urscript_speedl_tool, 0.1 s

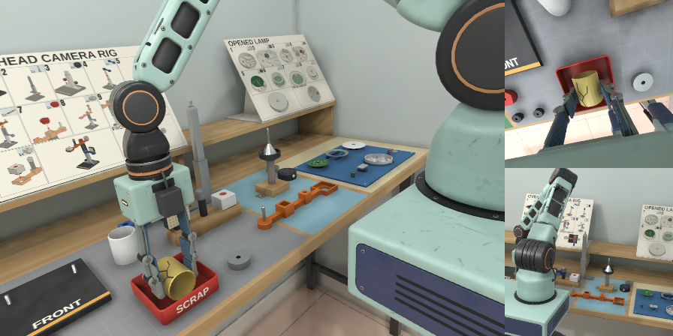R -163 337 438, 0 100 0, 72 0 70, 50. Base. Camera 1227, -3 35 94, 100 9 0

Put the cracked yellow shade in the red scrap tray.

speedl(in_tool([0.000, 0.000, 0.000, 0.00, 0.00, 0.00]), a=5)
rq_move(140)
set_base([0.000, 0.000, 0.00])
